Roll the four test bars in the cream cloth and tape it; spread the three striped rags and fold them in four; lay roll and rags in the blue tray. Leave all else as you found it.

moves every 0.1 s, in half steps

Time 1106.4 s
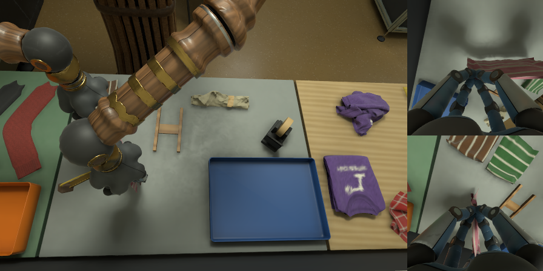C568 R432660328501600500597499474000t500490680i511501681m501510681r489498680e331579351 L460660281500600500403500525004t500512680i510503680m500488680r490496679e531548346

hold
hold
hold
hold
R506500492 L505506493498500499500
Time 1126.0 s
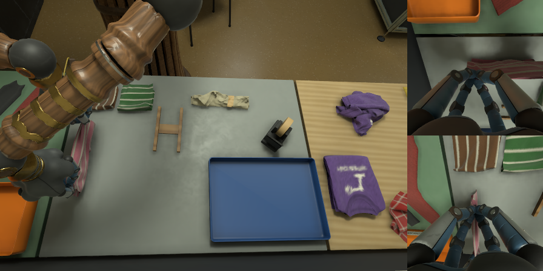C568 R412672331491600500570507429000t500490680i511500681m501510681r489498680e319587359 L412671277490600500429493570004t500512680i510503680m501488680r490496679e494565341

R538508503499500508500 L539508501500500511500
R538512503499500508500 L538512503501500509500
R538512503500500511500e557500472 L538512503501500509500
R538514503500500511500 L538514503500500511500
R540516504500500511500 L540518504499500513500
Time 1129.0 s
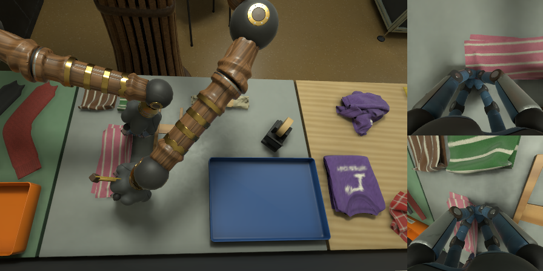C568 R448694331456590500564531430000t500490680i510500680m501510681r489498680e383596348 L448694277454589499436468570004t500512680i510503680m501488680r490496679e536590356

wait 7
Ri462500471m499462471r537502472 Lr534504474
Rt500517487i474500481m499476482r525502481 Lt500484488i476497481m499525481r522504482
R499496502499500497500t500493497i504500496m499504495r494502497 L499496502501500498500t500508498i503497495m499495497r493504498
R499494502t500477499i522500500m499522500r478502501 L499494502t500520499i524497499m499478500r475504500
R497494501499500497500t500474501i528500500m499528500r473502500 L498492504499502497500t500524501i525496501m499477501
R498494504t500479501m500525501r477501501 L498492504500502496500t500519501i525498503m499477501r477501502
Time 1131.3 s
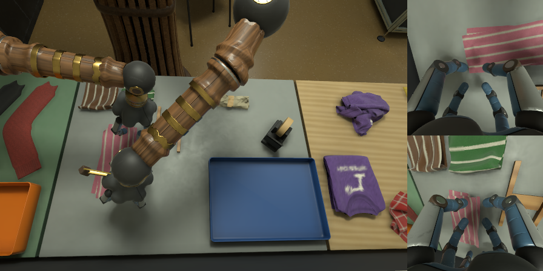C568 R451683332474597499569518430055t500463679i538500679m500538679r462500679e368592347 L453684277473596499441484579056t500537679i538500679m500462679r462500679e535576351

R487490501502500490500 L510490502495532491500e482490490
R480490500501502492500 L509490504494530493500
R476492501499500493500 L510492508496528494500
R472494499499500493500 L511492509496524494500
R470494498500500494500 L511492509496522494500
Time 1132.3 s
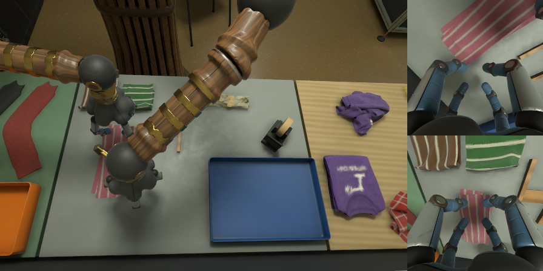C568 R438680330487599499571509430055t500463679i538500679m500538679r462500679e345592350 L460681280484599502481495598056t500537679i538500679m500462679r462500679e536569350

R463496495500500496500e458498513 L510496513496520494500
R465496496500500494500e460500514 L506496516498520495500
R466496494500500494500 L504496517497520497500
R468496493500500494500 L505496515495522496500
R472498495500500494500 L502496516496524494500
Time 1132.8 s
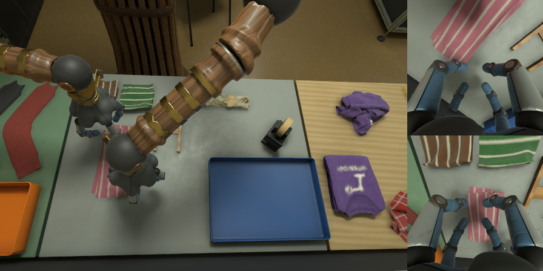C568 R428679328493600499571505430055t500463679i538500679m500538679r462500679e333592355 L462680283488599500502500600056t500537679i538500679m500462679r462500679e538567350

R474500494500500494500 L502498516496526494500
R479500489500500496500 L499500519496526494500
R481502483 L497502523498526495500
R480506474501500498500 L495506528500530496500e491498496
R482510466500500496500 L493510532500532496500e491498496
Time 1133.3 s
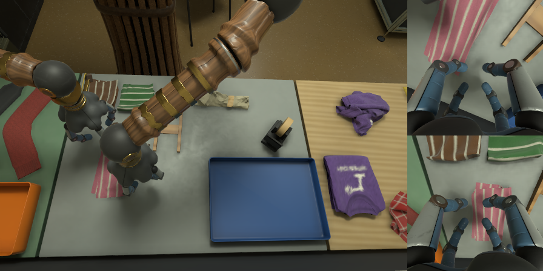C568 R423680325496600500571502430055t500463679i538500679m500538679r462500679e327592358 L462681288493600500525502597056t500537679i538500679m500462679r462500679e538565350

R481514462 L489512537498534495500e491502496
R482516460499500497500 L488514540498534495500e489504495
R484516456 L488514540500534496500
R485516457499500497500e508500497 L490514539500532496500
R488514460e508500497 L491516537500530496500
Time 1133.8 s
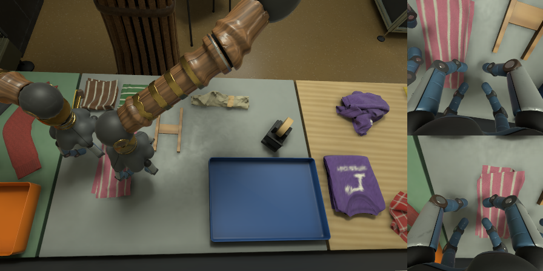C568 R417685312499600500571500430055t500463679i538500679m500538679r462500679e327593358 L459685299498600500557501582056t500537679i538500679m500462679r462500679e537565350

R489512463499502497500e510502496 L491512533499526497500
R491512470 L491510527499520497500
R494508478 L493508521499516497500
R498502490498500499500
L500498506
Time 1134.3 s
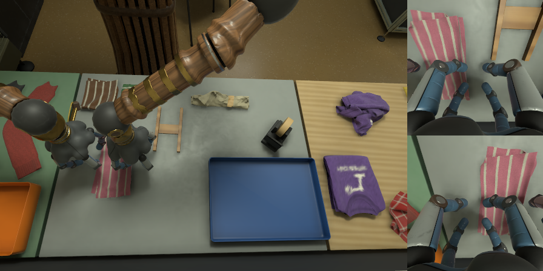C568 R415688304501600500571500429055t500463679i538500679m500538679r462500679e328593357 L457688304500600499570501571056t500537679i538500679m500462679r462500679e536565349

R499498502
L501498503
R501500503 L499500502
R504506502 L497506501
R506512502 L495512502
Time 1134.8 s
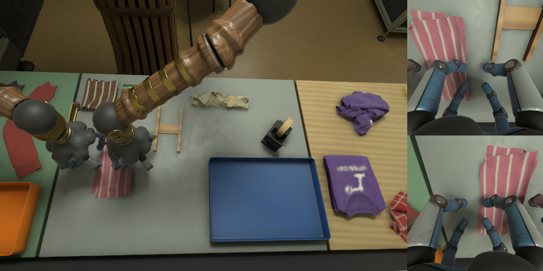C568 R416688304501600500571499429055t500463679i538500679m500538679r462500679e328594358 L457688304500600499570500571056t500537679i538500679m500462679r462500679e536565349

R506518502 L493516501
R506520500 L491518501
R506518500 L493518501
R506516502 L494518504e483510495
R505514504 L497514503e484510496
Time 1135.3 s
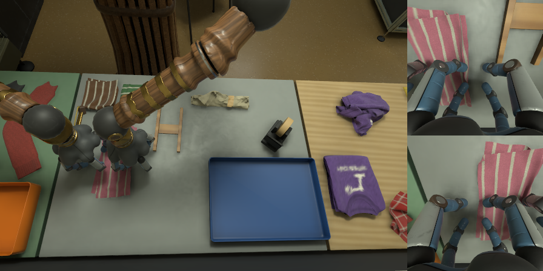C568 R417694304501600500571499429055t500463679i538500679m500538679r462500679e331597358 L455694305500600500570500571056t500537679i538500679m500462679r462500679e533569349

R503512503 L497512501
R501510503 L499510502
R501510503 L498510504
R500506500 L501506503
R500504500 L501504503
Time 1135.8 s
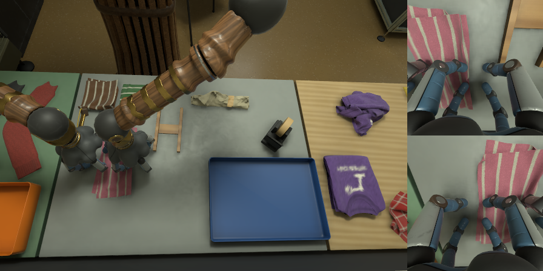C568 R418697304501600500571499429055t500463679i538500679m500538679r462500679e332598358 L455697304500600499570501571055t500537679i537500679m500462679r462500679e532571349

hold
hold
hold
R501502503t500505500i496500500m500495500r505500500 L499502502t500495500i495500500m500504500r504500500
R503502503501500498500 L497502501500502500500
R504502502t500505500i496500500m500495500r505500500 L497502503t500495500i495500500r504500500
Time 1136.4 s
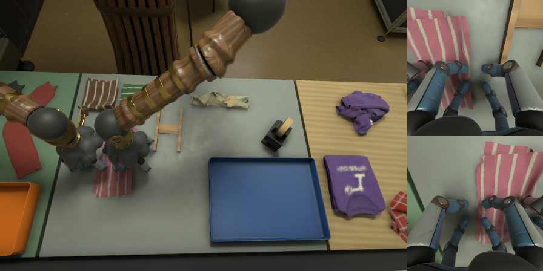C568 R418697304502600500571499429047t500467679i534500678m500534679r466500679e332599358 L454697304499600499571501571048t500533679i533500679m500466678r465500679e532571349

R502502501499500497500t500505500i496500500m500495500r505500500 L497502503501500503500t500495500i495500500m500504500r505500500
R504502502t500505500i496500500m500495500r505500500 L497502501t500495500i496500500
Rt500505500i496500500m500495500r505500500 L497502501499500502500t500495500i496500500m500503501r505500500
R506502502501500498500t500505500i496500501m500495500r505500500 L497502503499500502500t500495500i496500500m500504500r505500500
R506502502500500496500t500505500i496500501m500495500r505500500 L497502503t500495500i496500500r505500500
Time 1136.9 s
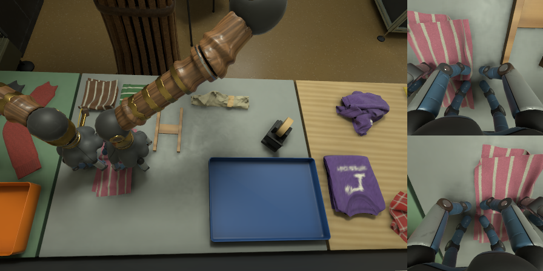C568 R419697304503600500571497429034t500474679i529500679m500528679r472500679e332599359 L453697304497600500571502571036t500526679i527500679m500470678r471500679e533572349

Rt500505500i496500500m500495500r505500500 L497502503500500504500t500495500i496500500m500504500r505500500
R503502503499498497500t500505500i495501500m500495500r505500500 L495502502t500496500i496500500m500504500r505500500
R503502503500498496500t500505500i495500500m500495500r505500500 Lt500496500i496500500r505500500
R504502502t500505500i495500500m500495500r505500500 L495502502500500504500t500496500i495500500m500504500r505500500
R504502502502500496500t500505500i495500500m500495500r505500500 L495502502t500496500i495500500m500504500r505500500
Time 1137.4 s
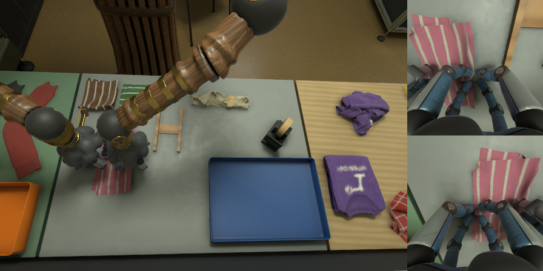C568 R420697304507600499571495430017t500483679i522499679m500520679r481500679e331600360 L452697304494600500571504571022t500518678i521500679m500476678r480500679e534573350

R506502502t500505500i495500500m500494500r505500500e503500499 L497502503500500504500t500496500i495500500r504500500
R503502503500500496500t500505500i495501500m501494500r505500500e501500498 L495502502t500496500i495500500m500504500r504500500
R503502503t500505500i494501499m501494499r505500500 L495502502498500504500t500496501i495500500m501504501r504500501
R503502503500500496500t500505500i494501500m501494500r505500500 L495502502498500504500t500496501i495500500m501504501r504500501
Rt500505500i494500500m500494500r505500500 L497502503500498504500t500496500i494500499m501505500r504500500
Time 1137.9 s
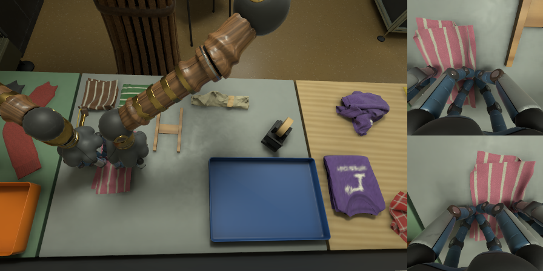C568 R421697304510600499571492430004t500490680i516500680m500514680r487500680e330600360 L451697304491600499570506571011t500511679i516500680m499481680r486500679e535574350

Rt500506499i493500499m500493499r506500499 Lt500495500i493500500m501506500r506500500
R503504503t500507500i497500498m500491500r507500499 Lt500494500i493500499m500506500r506500500
Ri497500498m501496498r509500501 Lm500507499r506500499
Rt500502498r510500500 Lt500492500i497500498m501508499r509501501
Rt500510495i490501495m500487494r513500495 Lm501504498r510501500
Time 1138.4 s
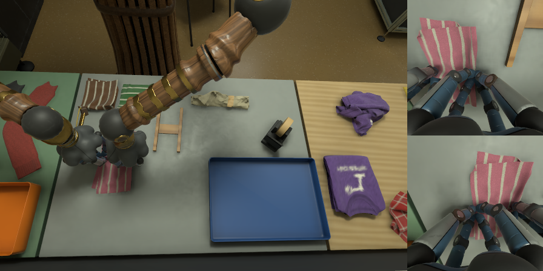C568 R421696304510599499571492430003t500490682i516499680m500512681r491500683e330600360 L451696305491600500570507571004t500509683i513500681m499485682r490499683e536574351

Rt500521489i477501487m500473486r523500482 Lt500492497i494500497m501506497r510501498
Rt500530482i466501477m500461475r535500471 Lt500482491i480500490m500519489r520501488
R503504503501500498500t500532479i463502473m500458469r539499466 L500504500t500473484i467500479m500531480r533501477
R501494503i465503474r539499469 L499498502t500466479i461499471m501538472r541501468
R501484503 L499486502t500467479r541502468e499490497
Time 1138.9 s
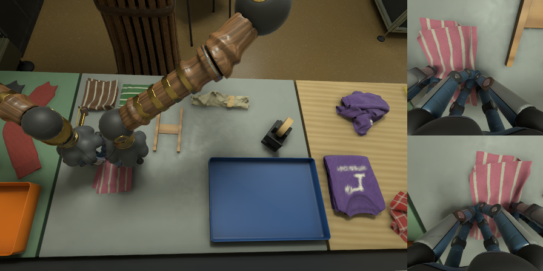C568 R421696304510599499571492430000t500492682i512497679m500510682r490501681e329600360 L451696304491600500570507571001t500507682i511500680m499487680r491498682e536574351

R500476504 L499476502499500502500
R498470504 L498470504
R498472504501500498500 L500472504
R501478503 L501478503
R499484502 L499484502
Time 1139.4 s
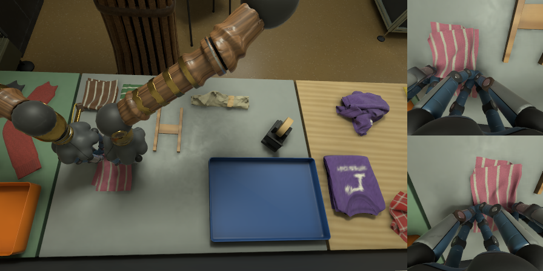C568 R422689304511599500571492430000t500492682i512497679m500510682r490501681e327598360 L451689305490599499570508571001t500507682i511500680m499487680r491498682e538569351

R500490500 L499490502
hold
hold
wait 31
R500490504 L501490503
R500480504 L501480503
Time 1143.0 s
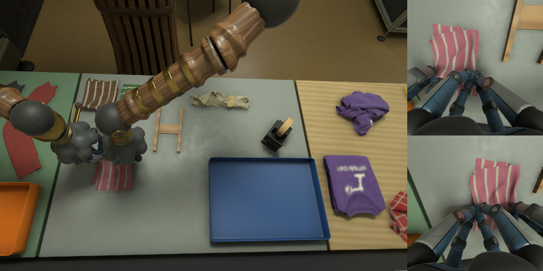C568 R422688304511599500571492430000t500492682i512497679m500511682r490501681e327597360 L451688305490599500570507571001t500507682i511500680m499487680r491498682e538568351

R501472503 L501472503
R501468503e501482492 L503468503e503482497
R501466503 L506466502e506480500
R501462503 L503464503e506480500
R503462503 L503464503e504482500
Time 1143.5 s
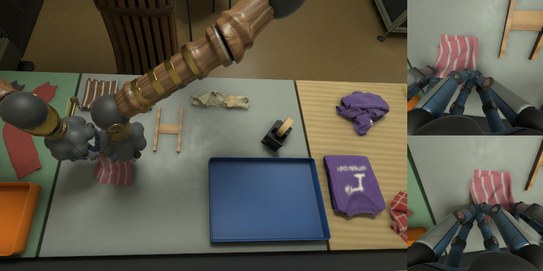C568 R422679305511599500571492430000t500492682i512497679m500511682r490501681e325592358 L452680305490599499570508571001t500507682i511500680m499487680r491498682e541563351

R503464503 L503462503e503480499
R503464503 L502462505
R503462503 L503462503
R502462505 L505462504
R504462506 L505462504
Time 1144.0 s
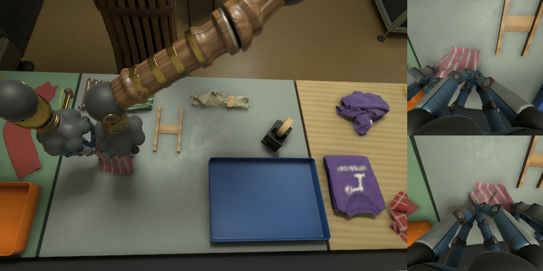C568 R423670305511599500571492430000t500492682i512497679m500511682r490501681e324588357 L453670305490599499570508571001t500507682i511500680m499487680r491498682e543556352

R505462504 L505462504e507482503
R503466503 L505466504e506482502
R503472503 L503472503e504488502
R503480503 L501480503e502494501
R501488503 L501488503e500498500
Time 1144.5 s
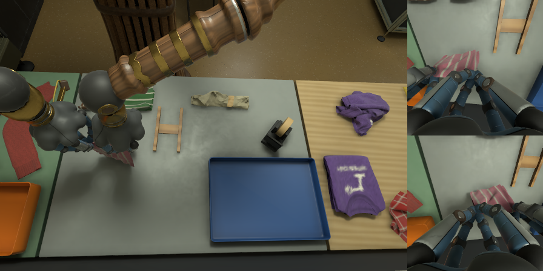C568 R424662306511599500571492430000t500492682i512497679m500511682r490501681e324585356 L454662306490599499570508571001t500507682i511500680m499487680r491498682e546551353

Le498502499
hold
hold
hold
hold
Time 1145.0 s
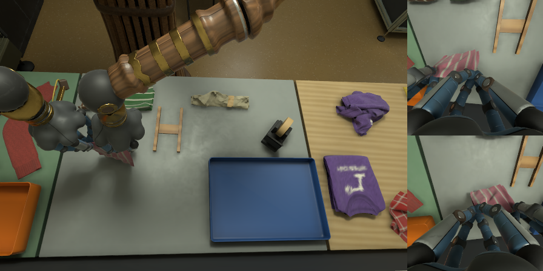C568 R424661306511599500571492430000t500492682i512497679m500511682r490501681e324584356 L454661306490599500570507571001t500507682i511500680m499487680r491498682e546551353

hold
hold
hold
hold
hold
hold
hold
hold
hold
hold
hold
hold
hold
hold
hold
hold
hold
Rm500457469
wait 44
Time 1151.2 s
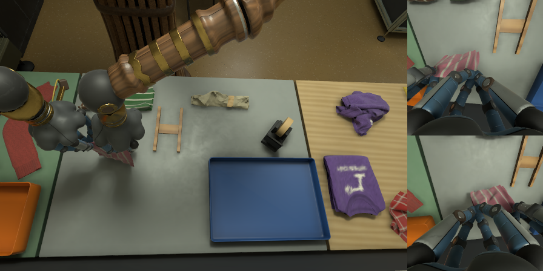C568 R424661306511599500571492430000t500492682i512497679m500511683r490502681e324584356 L454661306490599500570507571001t500507682i511500680m499487680r491498682e546551353

R499498502500500494500 L499492502
R499500502499500487500 L499488502500500496500
R500502504499500482500 L498482504499500491500
R500502504500500478500 L498480504499502491500
R501504503499500476500e472534530 L498478504499502491500
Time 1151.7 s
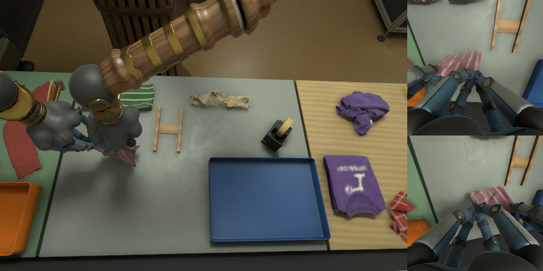C568 R424662306524597500569483430000t500492682i512497679m500511683r490502681e319589361 L454658306494600499570504571001t500507682i511500680m499487680r491498682e544548352

R503504503500500474500 L500478504500500489500e472476488
R505504504501500472500 L500476504501500487500
R505504504501500472500 L501476503501500487500
R506504502500500474500e485540541 L501476503500500489500
R507504503500500474500 L503480503499500491500
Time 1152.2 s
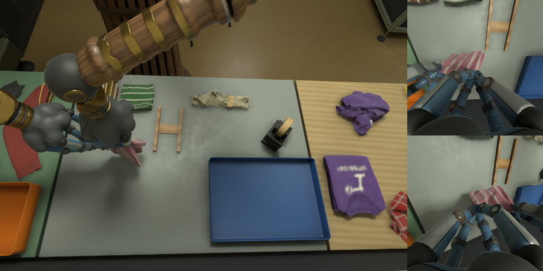C568 R426663306546589500563467430000t500493682i512497679m500511683r490502681e312601371 L455652306505600499571497571001t500507682i511500680m499487680r491498682e538541349

R509506504499500471500 L501482503500500489500
R512508503499500471500 L501484503501500487500
R513506501499502471500 L501480503501500487500
R516506502500502470500 L502480501500500489500
R521508502500500468500e513552536 L504482502500500489500
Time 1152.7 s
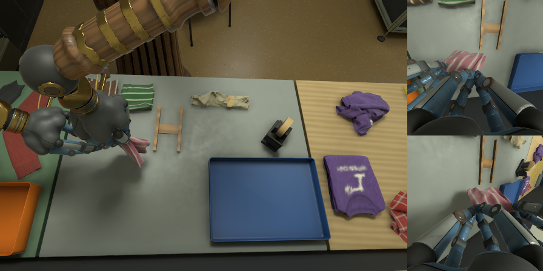C568 R430664306568573500552451430000t500493682i512497679m500511683r490502681e311615384 L455648306515599500570490571001t500507682i511500680m499487680r491498682e532536347

R521508502500500470500 L503482503501500487500
R521508502499500471500 L503482503501500487500
R523506503500500474500 L504484502498500488500
R521506502501500477500 L504486502500500489500
R518506503500500478500 L503488503499500491500
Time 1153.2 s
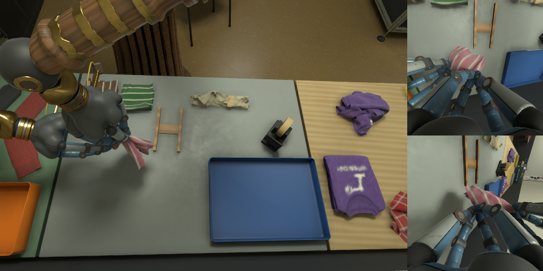C568 R436666306585553500538440430000t500493682i512497679m500511683r490502681e317628392 L456643306525597500568482571001t500507682i511500680m499487680r491498682e525533346

R516504502499500482500 L504490502500500494500
R514502504498500488500 L503492503500500496500
R507500503500502494500
L501498503
R501498503500500500500
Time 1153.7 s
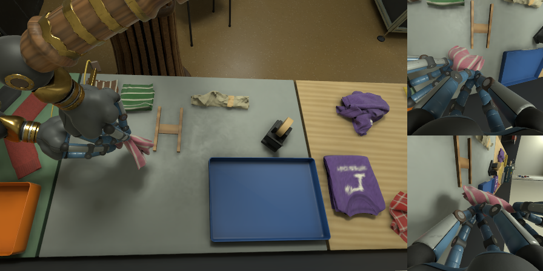C568 R439666306590544500531436429000t500493682i512497679m500511683r490502681e321633396 L457642307529596499568480571001t500507682i511500680m499487680r491498682e524532346

hold
hold
hold
hold
hold
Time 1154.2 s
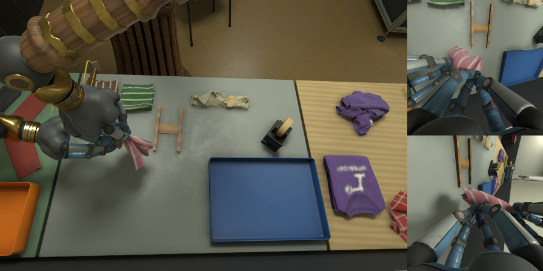C568 R439666306590544500532436430000t500493682i512497679m500511683r490502681e321633395 L456642306529596500568480571001t500507682i511500680m499487680r491498682e524532346

hold
hold
hold
hold
Rt500530480
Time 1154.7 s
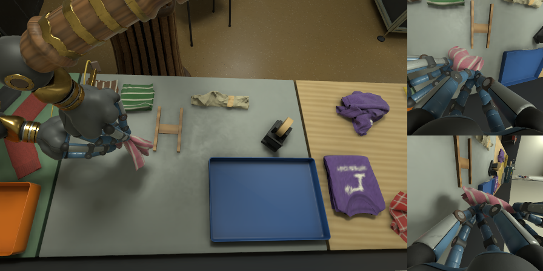C568 R439666306590544500532436430000t500493682i512497679m500511683r490502681e321633395 L456642306529596500568480571001t500507682i511500680m499487680r491498682e524532346

hold
hold
hold
hold
hold
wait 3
